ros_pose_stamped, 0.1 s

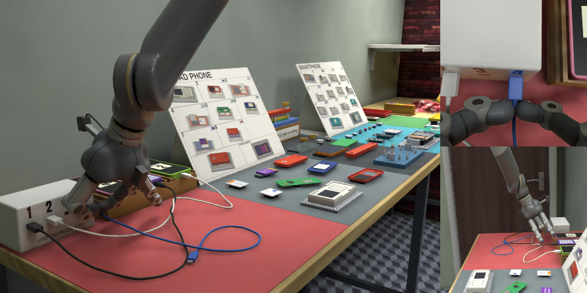R 703 191 863, 50 1 -87, 3 -100 1, 0, tips 0 -12 156, 30 124 157, 0 12 160, -30 123 159. Camera 52 652 1161, 61 -76 -22, -78 -62 1
pose: {position: {x: 0.7035, y: 0.1905, z: 0.8633}, orientation: {x: 0.966, y: 0.018, z: 0.257, w: 0.002}}
gripper: {position: 0.0004}
thumb: {thumb_x: 0.0000, thumb_y: -0.0117, thumb_z: 0.1558}
index: {index_x: 0.0303, index_y: 0.1245, index_z: 0.1571}
middle: {middle_x: 0.0000, middle_y: 0.0120, middle_z: 0.1596}
ring: {ring_x: -0.0303, ring_y: 0.1227, ring_z: 0.1589}

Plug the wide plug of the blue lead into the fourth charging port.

pose: {position: {x: 0.7145, y: 0.1879, z: 0.8641}, orientation: {x: 0.965, y: 0.016, z: 0.261, w: 0.004}}
gripper: {position: 0.0077}
thumb: {thumb_x: 0.0000, thumb_y: -0.0177, thumb_z: 0.1608}
index: {index_x: 0.0303, index_y: 0.1252, index_z: 0.1572}
middle: {middle_x: 0.0000, middle_y: 0.0135, middle_z: 0.1612}
ring: {ring_x: -0.0303, ring_y: 0.1255, ring_z: 0.1561}
